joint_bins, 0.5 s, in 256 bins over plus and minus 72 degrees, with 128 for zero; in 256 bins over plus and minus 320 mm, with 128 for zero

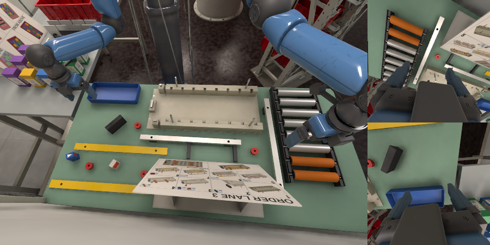R joints 38 -8 118 0 -110 -32, 316 -399 142, 0 0 -100, -10 -99 0, 94. L joints 14 50 51 0 -101 -14, 680 370 252, 0 0 -100, 0 -100 0, 94. Torso joints 830. Base. Camera 801 23 730, -44 0 -90, 13 99 -6

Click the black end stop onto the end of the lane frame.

90 135 118 128 130 228 120 128 128 129 128 128 128 255 128 128 128 128
